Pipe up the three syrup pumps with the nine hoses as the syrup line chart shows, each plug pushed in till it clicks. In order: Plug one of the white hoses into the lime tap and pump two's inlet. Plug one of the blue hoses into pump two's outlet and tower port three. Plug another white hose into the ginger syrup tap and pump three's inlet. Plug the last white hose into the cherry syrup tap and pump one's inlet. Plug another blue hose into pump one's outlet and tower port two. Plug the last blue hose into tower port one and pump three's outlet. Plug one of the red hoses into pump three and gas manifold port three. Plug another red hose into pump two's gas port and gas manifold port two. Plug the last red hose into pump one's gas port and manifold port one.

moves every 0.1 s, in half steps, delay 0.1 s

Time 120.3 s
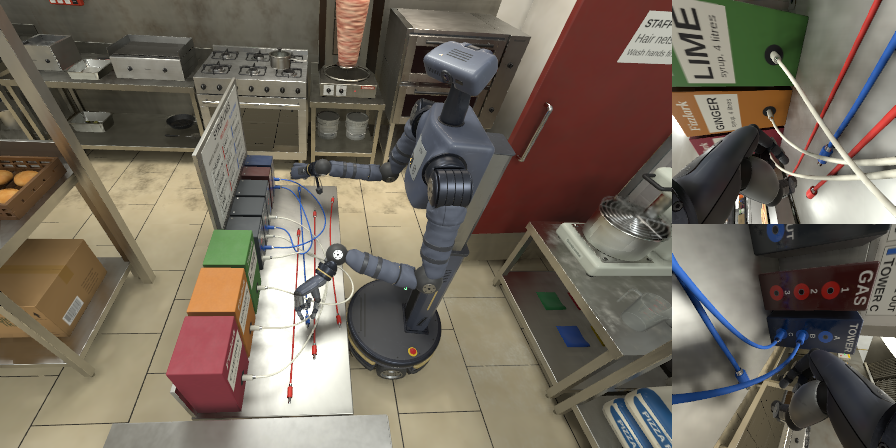C544 R469732570492568572401501488010t515529624i515564626m507543574r490541566l478539559e575705550 L490732381508568427599500511009t515470624i515436626m507456574r490460566l478461559e588707403

hold
hold
hold
R502506499 L500514494t500502500i500499499
R502510496 L500530487
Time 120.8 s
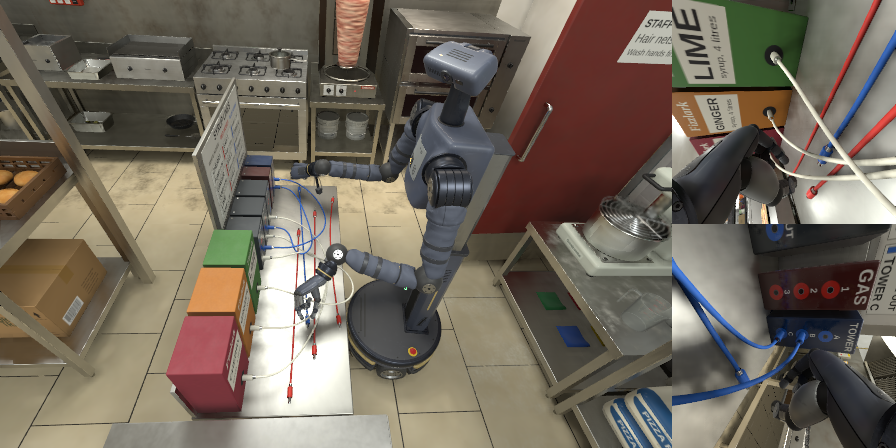C544 R469732570492568572401500489010t515529624i515564626m507543574r490541566l478539559e575705550 L490732381508568427599500511009t515470624i515436626m507456574r490460566l478461559e588707402

R500512494 L500536484
R500512494 L498536486
R500514494 L499532493
R500514497 L500526503
R500514497e501498504 L499518517e492498491
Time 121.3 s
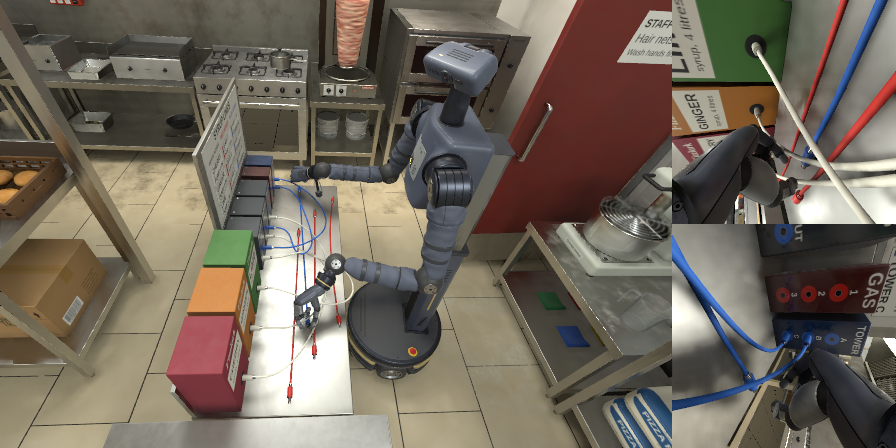C544 R469736569492568572401500489010t515529624i515564626m507543574r490541566l478539559e575705548 L490742378508568427599500511012t515472624i516435625m507456574r490460566l478461559e589707402

R500516494e500496513 L495510525e486496483
R501530489e498496513 L495508528i500500501e486500496
R501546483500502500500e499500498 L496510530e491504511
R501542480e498502494 L496510532i500501500e492504515
R503528479e499500498 L499510530i500504499e490502506
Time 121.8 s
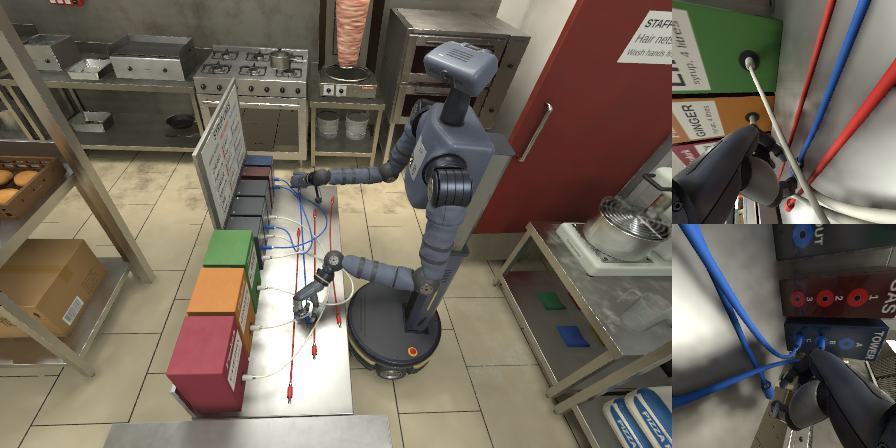C544 R469744566493568573400500490010t515529624i515565626m507543574r490541566l478539559e575705550 L489744384508568427599501511014t515472624i515431626m507456574r490460566l478461559e587707401

R502516487e498498507 L503512519e496500498
R502512493i500499499e498496510 L503512503i501504499e499498496
hold
R500504497 L503504500i501505499
Li501505500
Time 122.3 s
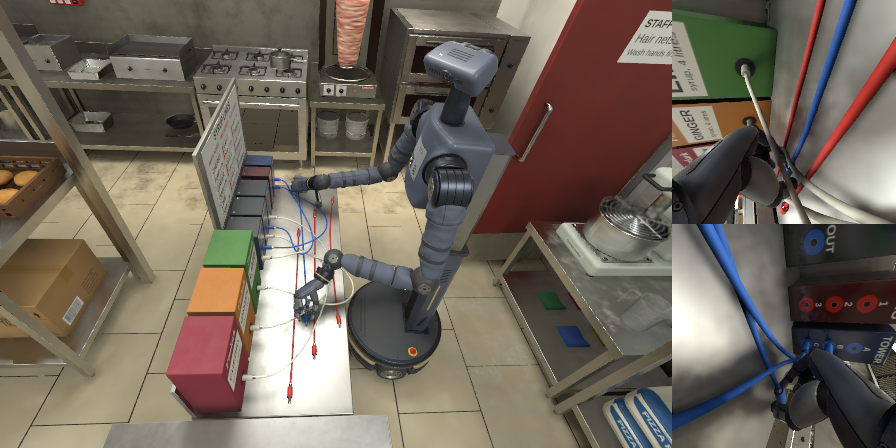C544 R469747564493569572400499490010t515529624i515564625m507544574r490541566l478539559e574704551 L489746387508568427599501511013t515472624i515433625m507456574r490460566l478461559e586707401

hold
hold
Rt500505500i500497501 Lt500496500i501508499
hold
Ri500496500 Lt500496500
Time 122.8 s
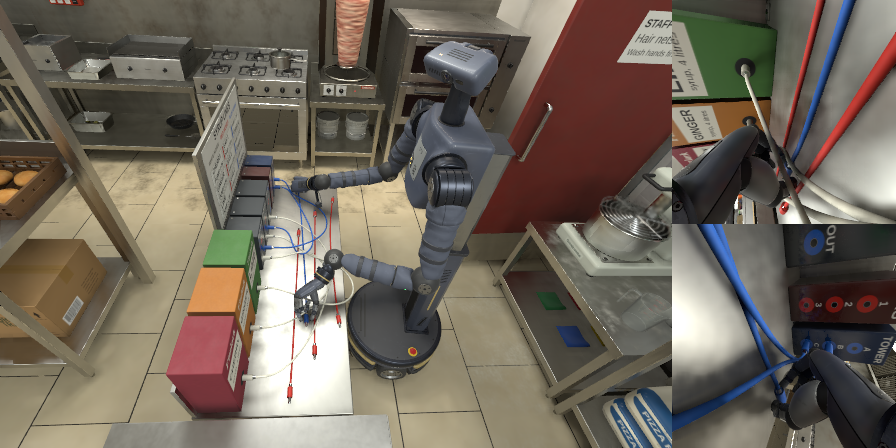C544 R469747564493569572400499490007t515531624i515563626m507544574r490541566l478539559e574704551 L489746387508568427599501511010t515470624i515436626m507456574r490460566l478461559e586707401

Rt500504500i501494500 Lt500496500i500501499
Rt500505498i501493498 Li500501500
Rt502517494i503481493m500500498r500500498l501500498 Lt500496500i500501500
Rt504529488i506470486m500500497r500500497 Lt500498499i501505499
Rt504532486i506469485m500500497l501500497 Lt501488496i502516495m500500498r500500498l501500498
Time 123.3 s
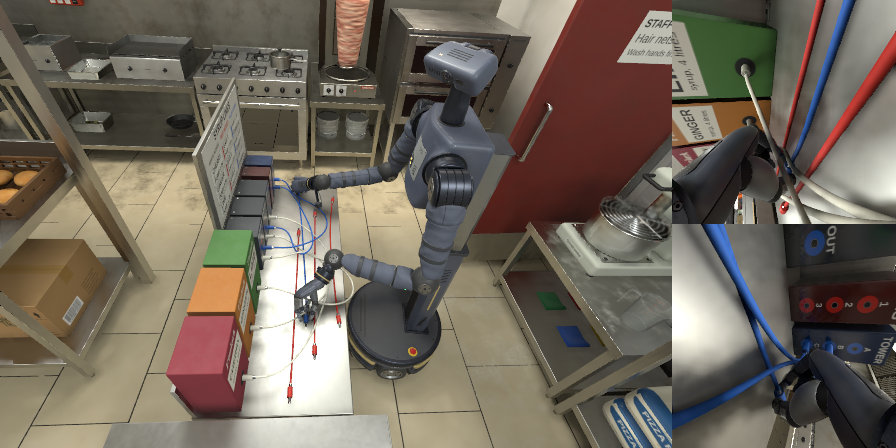C544 R469747563493569572400500490003t515534624i516559625m507544573r490541565l479539558e574704551 L489746387508568427599501511005t515466624i515435626m507456574r490460566l478461559e586707401

Rm500500497r500500497 L500504500t503477491i505526490m500500497r500500497l501500497
Rm500500497r500500497l500500498 Lt504471487i506531486m500500497
Rm500500497l500500498 Lm500500497r500500497l501500497
Rm500500497r500500497l500500498 Lm500500497r500500497
Lm500500497l501500498
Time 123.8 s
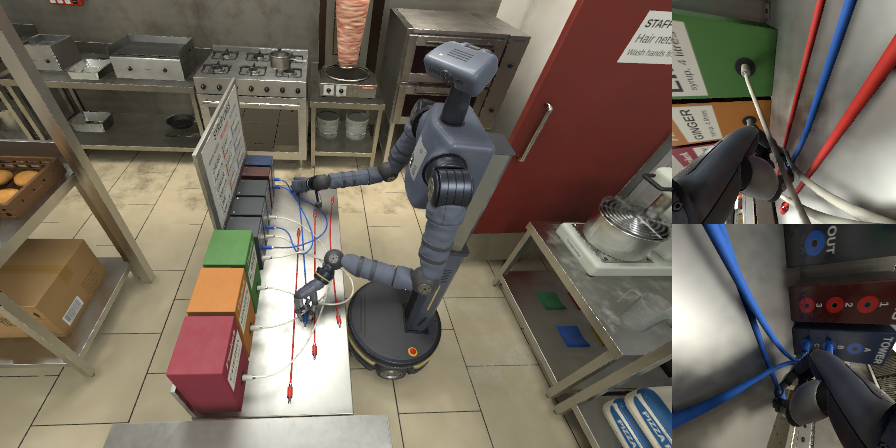C544 R469747563493569572400500490002t515535624i516559626m507544568r490540561l479539555e574704551 L489747387508568427599501511001t514463623i516438625m507456570r490460562l479461556e586707401

Rm500500497r500501497l500501498 Lm500500497r500500497l500500498
Lm500500497l500500498
Rm500500497l500501498
Rm500501498r499501498 Li506530486m500500497r500499498l500499498
hold
R502488499 L501488502
R503466500m500500499r500501499l500501499 L503464500m500499498r499499499l500499499
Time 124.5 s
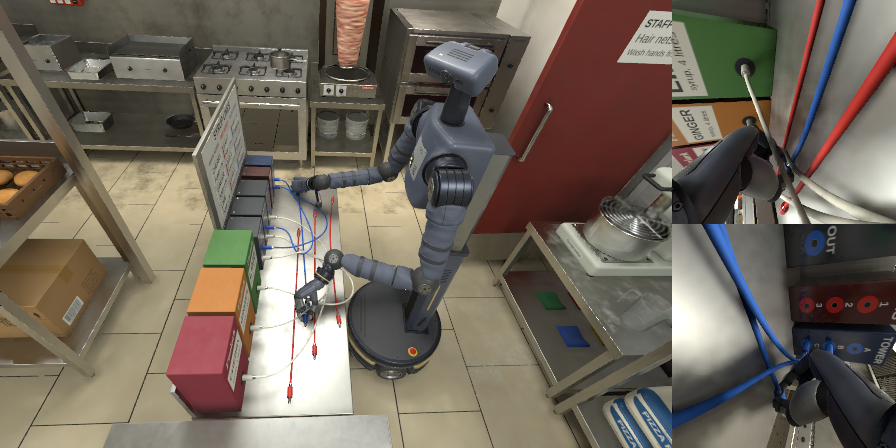C544 R469746563493569572400500490002t515535624i516559626m507545563r490542556l478541551e574704551 L489746387508568427599501511001t514463623i515438625m507456564r490459558l479460552e586707401

R503438500502502499500 L506436500500502500500
R506416500 L506412500499504498500
R517404501500504500500 L513402500499504496500r500499499l500499500
R533404501502504499500 L524402498500504494500
R558426497502502493500 L544426496500506487500
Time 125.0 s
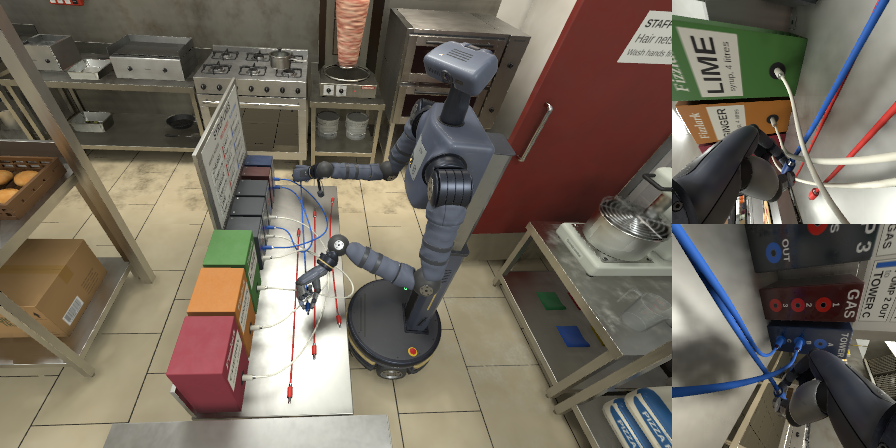C544 R473727563494569572400500491002t515535624i516559626m507545563r490543556l478542551e575704552 L492726388507568427600499508001t516463624i515439625m507455562r490458556l478459551e586707400

R587456494502500490500 L568458497499506480500e527494477
R603478491502500490500 L581480496499506477500
R609488488504500489500e574502518 L584492496500506476500
R609494488502498487500 L582498498499504474500
R606496488501498489500 L582500498499504474500
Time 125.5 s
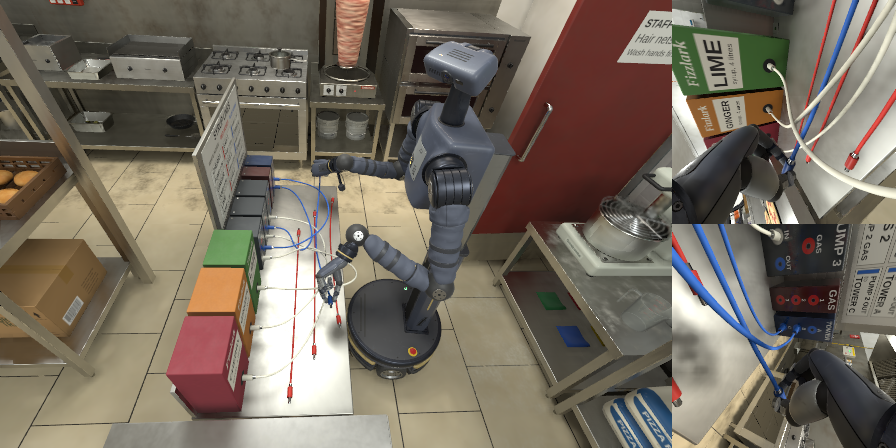C544 R498719559499568574401509490002t515535624i516559626m507545563r490543556l478542551e589705556 L511717388515567427598480501001t517463623i515439625m507455562r490458556l478458551e595705395

R606496488502498487500 L582502500499506474500
R607494487502498487500 L584500499499506474500
R600492488503496485500 L577498507500508476500
R585490488506492482500 L562496520500512479500
R546488492506484479500 L530492538500518487500e515498511
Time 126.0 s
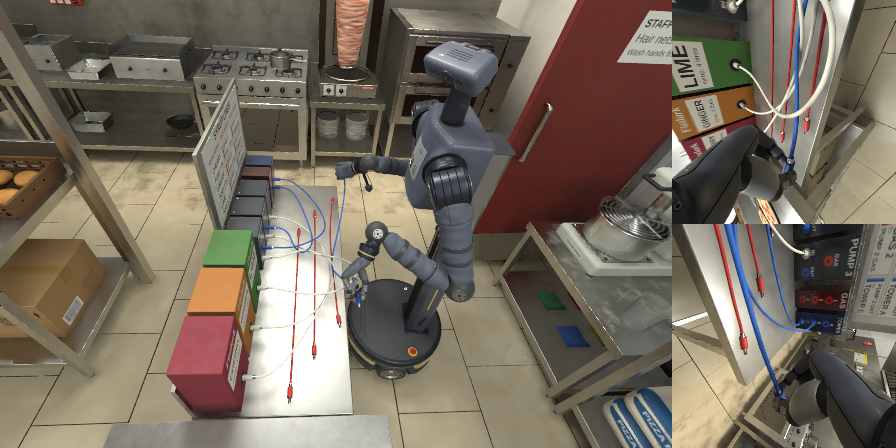C544 R526717555504567575403521486002t515535624i516559626m507545563r490543556l478542551e611702559 L533717389524562425591459495001t519463623i515439625m507455562r490458556l478458551e609701391

R500486500508478475500 L493486556500524497500e496514535
R471484504509474474500 L469482569501526502500e471518525
R464484504509472474500 L464482571503526503500e455516509
R466482503508472475500 L466484571501528504500
R467482502507472478500 L467484576502530506500
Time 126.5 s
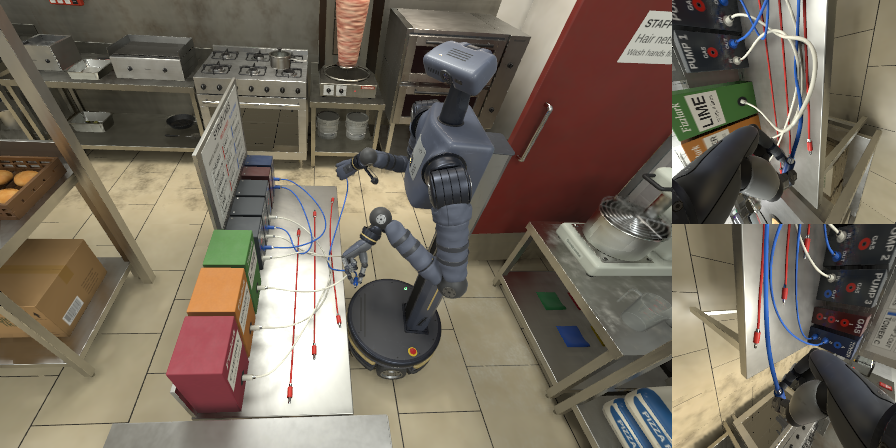C544 R523713555501560580416544468002t515535624i516559626m507545563r490543556l478542551e605701564 L529713406506562422587458474001t519463623i515439625m507455562r490458556l478458551e606703396

R467482505507470481500 L467482584505530506500
R467486507505468485500 L466484592505532506500
R468488506505468490500 L467488600505532506500
R471490506503470495500 L467490600507530505500
R474490507500470497500 L469488598508530506500
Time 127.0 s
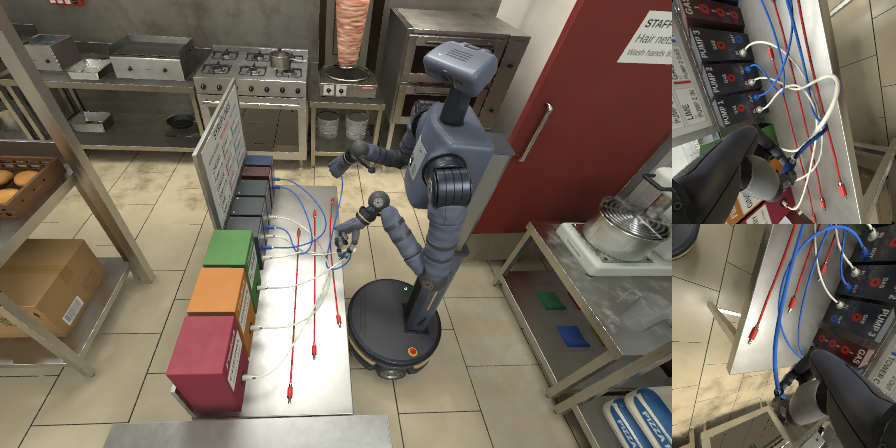C544 R514709556485555582436557449002t515535624i516559626m507545563r490543556l478542551e592699570 L519709431480564426577463448001t518463623i515439625m507455562r490458556l478458551e594707405

R474490507502470499500 L471490599508530506500
R472490508502470499500 L471492599508530506500
R472490508502470499500 L469492598508530506500
R471490506502470499500 L469492598508530506500
R472492508502470499500 L469492598508530506500
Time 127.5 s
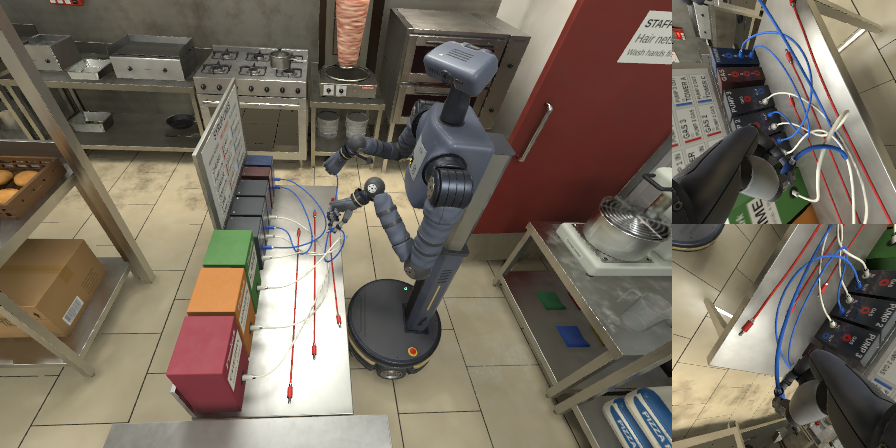C544 R506706558463554576453560435002t515535624i516559626m507545563r490543556l478542551e590694579 L509706459457566439561472426001t517463623i515439625m507455562r490458556l478458551e583709417

R468494509500472500500 L464496597509530508500e453496528
R461496507499472498500 L459502593511528506500e438492511
R453500506499472498500 L450514586511528504500e417486492
R443506507496474498500 L438526575510526502500e408478479
R433512505496478498500 L430538563511522501500e428480483
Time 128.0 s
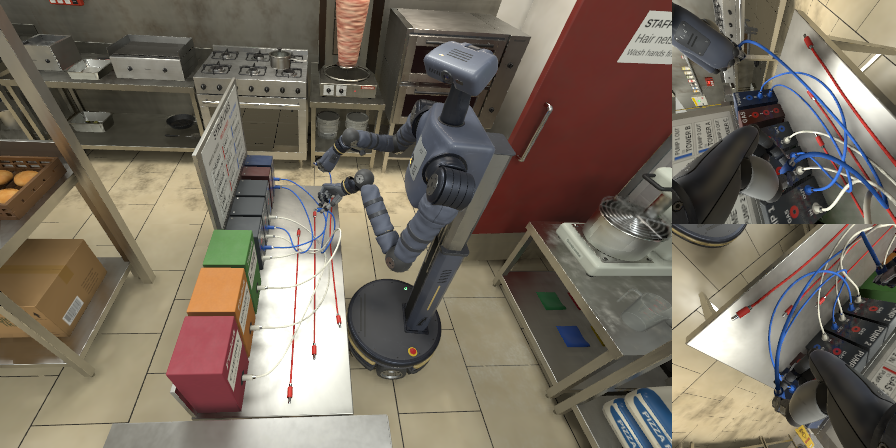C544 R494705559445555563473560425002t516535624i516559626m507545563r490543556l478542551e587688586 L497707486439567458540480410001t515463623i515439625m507455562r490458556l478458551e567707423

R429514503494482500500 L425548554513520500500
R429516503493484498500 L424552550513518500500
R427518505493484498500 L423552548513518500500
R426520503492482499500 L423554545511518498500
R425518501493482501500 L422556544511516498500
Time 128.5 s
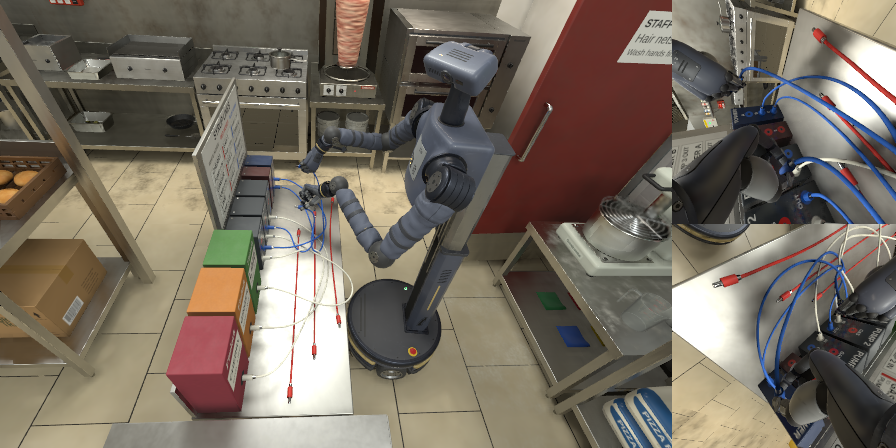C544 R474710560437559550487556418002t516535624i516559626m507545563r490543556l478542551e575686585 L476721502433571476523489403001t514463623i515439625m507455562r490458556l478458551e552702423

R425518501494484500500e448498476 L422554544513516500500
R428518502493484498500 L423554545513518500500t507472487r500499499
R436516502494486500500 L430548542511516498500e433454518
R447514503494488500500 L444538533510512499500t511471487i505527488e431448512
R467508502 L462522520507508499500e454462508
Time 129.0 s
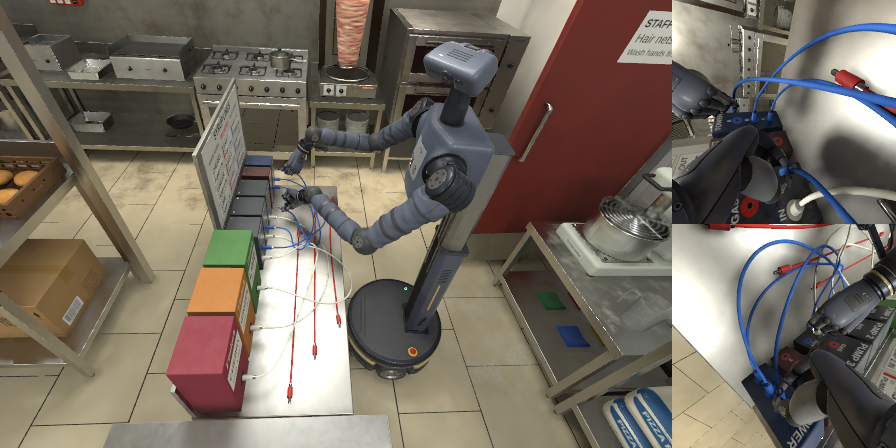C544 R454715560431562537500551414002t516535624i516559626m507545563r490543556l478542551e560685580 L456735514432573493508497400002t511465624i516441625m507455562r490457556l478458551e537693430

R487502500 Le481484503
L498500501t512469486
R503498500
hold
R498502501500498500500
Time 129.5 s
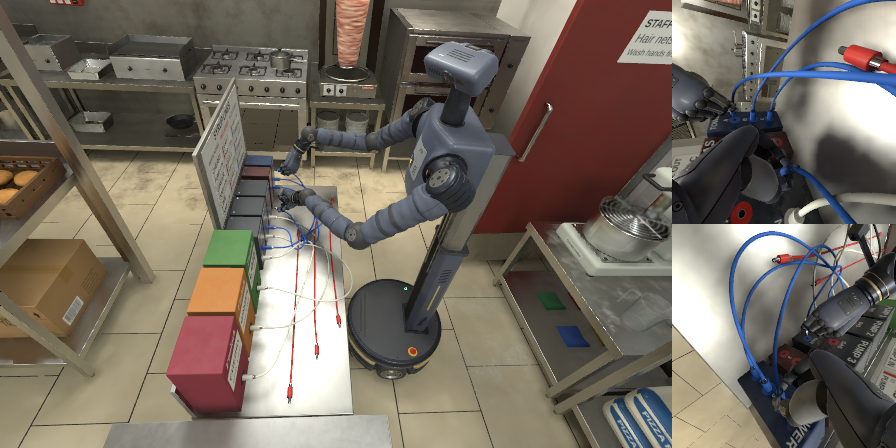C544 R451716560431563535501550413002t516535624i516559626m507545563r490543556l478542551e557684578 L453737516432574496505500400002t512465624i517441625m507455562r490457556l478458551e531688431

Rt502530486i506468484
Lt512469485i504525488
hold
hold
hold
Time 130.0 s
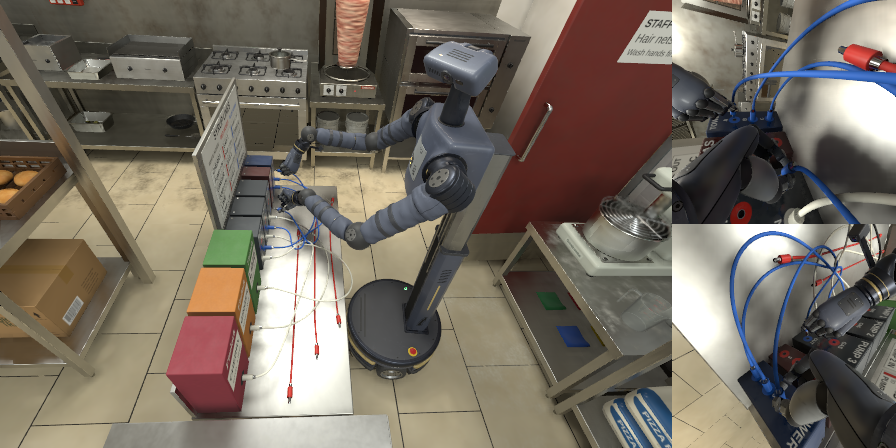C544 R451716560430563535502550413002t515535624i516559626m507545563r490543556l478542551e557684578 L453737516432574497505500400003t515466624i516441625m507455562r490457556l478458551e531688430

hold
hold
hold
hold
hold
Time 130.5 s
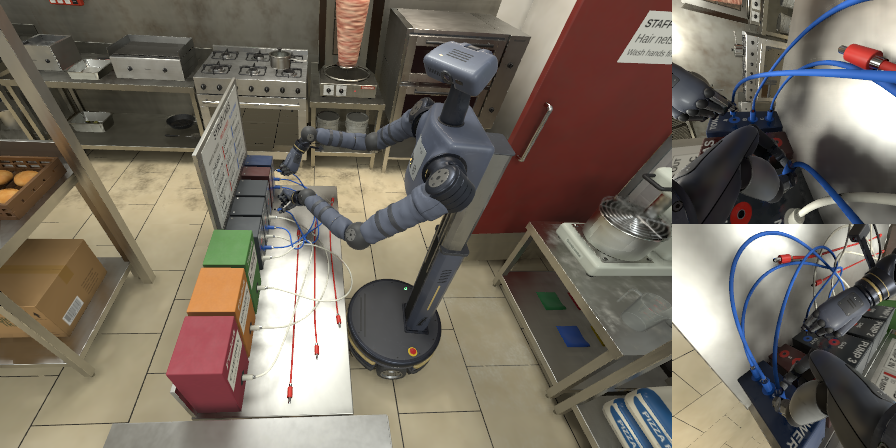C544 R451716560430563535502550413002t515535624i516559626m507545563r490543556l478542551e557684578 L453737516432574497505500400003t519466624i516442625m507455562r490457556l478458551e531688430

Lt506468485i504524489
hold
hold
hold
hold
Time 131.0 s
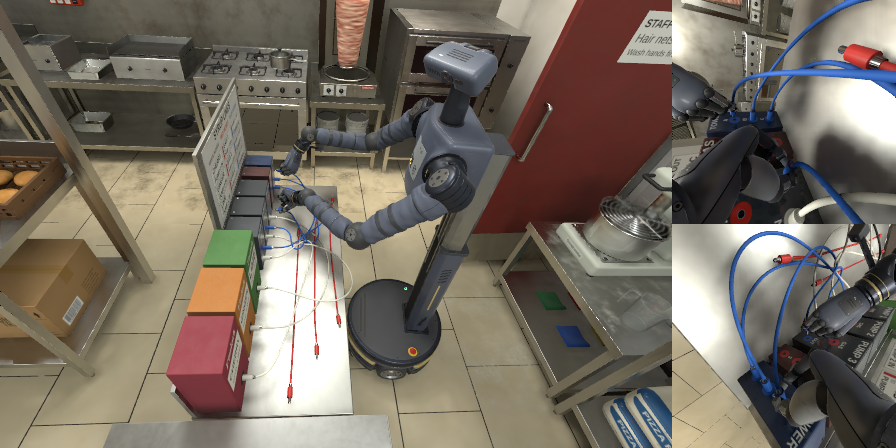C544 R451716560430563535502550413002t515535624i516559626m507545563r490543556l478542551e557684578 L453737516432574497505500400003t520466624i518441625m507455562r490457556l478458551e531688430

hold
hold
hold
hold
hold
hold
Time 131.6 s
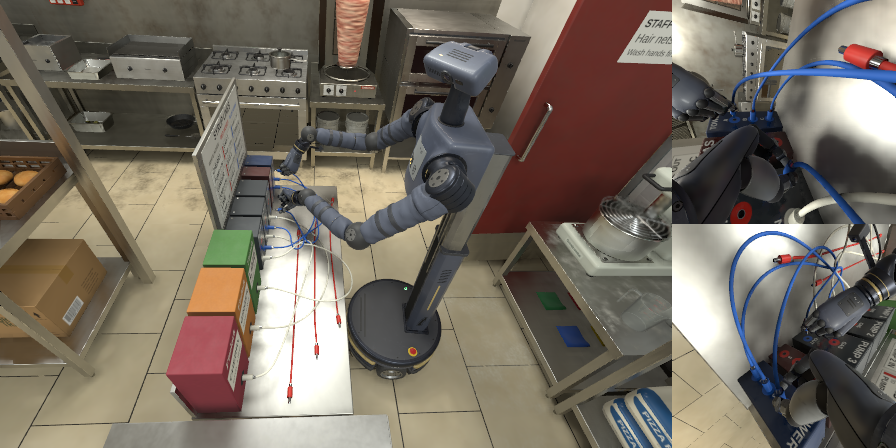C544 R451716560430563535502550413002t515535624i516559626m507545563r490543556l478542551e557684578 L453737516432574497505500400003t520466624i518441625m507455562r490457556l478458551e531688430

hold
hold
hold
hold
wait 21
R497500500 L487498500500498500500e489488502
